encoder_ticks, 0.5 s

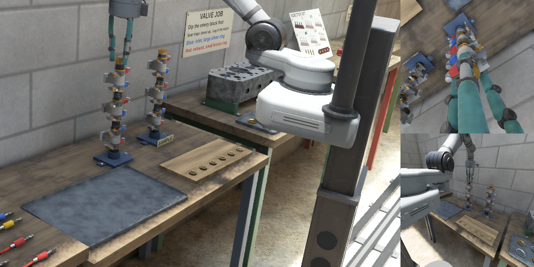R joints 18 -22 42 66 -24 83 164, 664 -17 364, 2 0 -100, 7 100 0, 40. Torso joints 835. Base. Camera -172 1478 812, 31 -87 -37, -92 -38 12
2252,1800,2530,2804,1776,2996,3914,40,835,0,0,2048

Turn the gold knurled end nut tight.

2266,1782,2534,2796,1776,3002,3605,40,835,0,0,2048
